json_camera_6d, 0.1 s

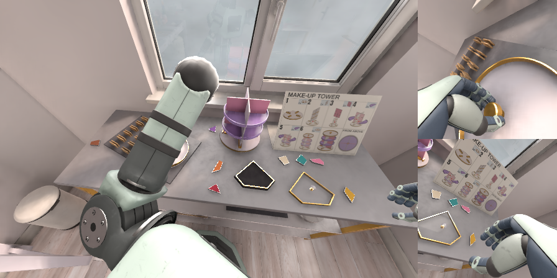R 431 155 318, 0 63 77, 56 -64 52, 29, tips 13 19 104, 18 60 105, 3 61 105, -10 62 103. L -210 38 717, 0 65 76, 81 44 -38, 21, tips 12 -21 105, 17 -54 105, 3 -55 105, -10 -63 102. Base. Head 34 50. Camera 621, 0 -64 -77
{"right": {"position": [0.431, 0.155, 0.318], "rotation": [-0.827, -0.433, 0.358, 0.562, -0.640, 0.524], "gripper": 0.029, "thumb": [0.013, 0.019, 0.104], "index": [0.018, 0.060, 0.105], "middle": [0.003, 0.061, 0.105], "ring": [-0.010, 0.062, 0.103]}, "left": {"position": [-0.210, 0.038, 0.717], "rotation": [0.585, -0.619, 0.524, 0.811, 0.444, -0.381], "gripper": 0.021, "thumb": [0.012, -0.021, 0.105], "index": [0.017, -0.054, 0.105], "middle": [0.003, -0.055, 0.105], "ring": [-0.010, -0.063, 0.102]}, "base": [0.000, 0.000, 0.000], "head": [0.598, 0.872]}

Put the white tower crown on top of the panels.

{"right": {"position": [0.430, 0.155, 0.317], "rotation": [-0.827, -0.432, 0.359, 0.562, -0.640, 0.524], "gripper": 0.030, "thumb": [0.013, 0.018, 0.104], "index": [0.018, 0.060, 0.105], "middle": [0.003, 0.061, 0.106], "ring": [-0.010, 0.062, 0.102]}, "left": {"position": [-0.210, 0.038, 0.716], "rotation": [0.584, -0.619, 0.525, 0.811, 0.446, -0.378], "gripper": 0.006, "thumb": [0.013, -0.041, 0.099], "index": [0.017, -0.047, 0.103], "middle": [0.004, -0.042, 0.099], "ring": [-0.010, -0.063, 0.102]}, "base": [0.000, 0.000, 0.000], "head": [0.598, 0.872]}
